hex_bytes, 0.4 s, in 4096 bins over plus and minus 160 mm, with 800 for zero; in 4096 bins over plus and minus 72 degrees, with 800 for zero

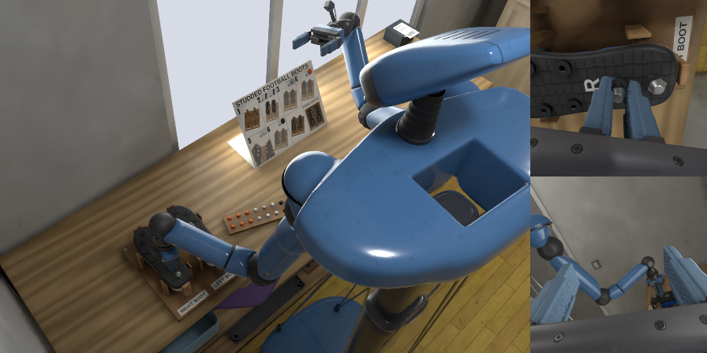R 173 943 1242, -64 -13 -76, -76 24 60, 94. L -250 1444 765, 0 100 0, 44 0 -90, 17. Base. Camera 2388, 3 79 61, 100 -4 0

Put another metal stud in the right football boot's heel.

8008008008008008000007FA808860800800800FFF800800800
